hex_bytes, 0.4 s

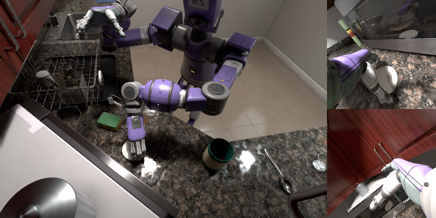R -167 257 500, 28 18 -94, -92 -23 -32, 96, tips 15 -12 123, 21 106 124, 4 106 125, -13 107 122. L -85 620 308, -12 99 -8, -32 4 95, 96, tips 15 17 119, 21 -115 118, 4 -118 118, -12 -118 114. Camera 667, 6 78 63, 100 -7 0

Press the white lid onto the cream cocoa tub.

8008008008008008000008008008008008008008008008008008008007F68068468067C680C0007FE8327F27FF7F47FE80080280C800800800
